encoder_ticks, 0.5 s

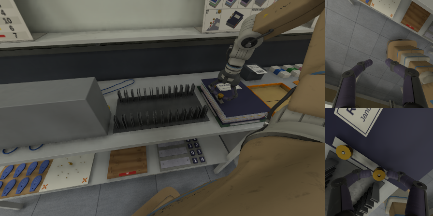R joints -18 135 -22 104 -33 30 -66, 295 -562 73, 1 0 -100, -99 -10 -1, 32, tips 0 -24 130, 0 24 131. L joints 164 48 -144 111 -84 40 -136, 318 410 223, 0 0 -100, 0 -100 0, 30, tips 0 24 146, 0 -23 147. Torso joints 416. Base. Head -37 46. Camera 93 -48 480, 56 -41 -72, -60 -80 0
1848,3584,1795,3236,1670,2386,1300,32,0,-24,130,0,24,131,3919,2596,407,3315,1094,2507,495,30,0,24,146,0,-23,147,416,0,0,2048,1632,2570

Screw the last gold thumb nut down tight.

1844,3583,1798,3232,1668,2390,582,32,0,-25,130,0,24,131,3918,2596,407,3315,1095,2506,496,30,0,24,146,0,-23,147,416,0,0,2048,1633,2570
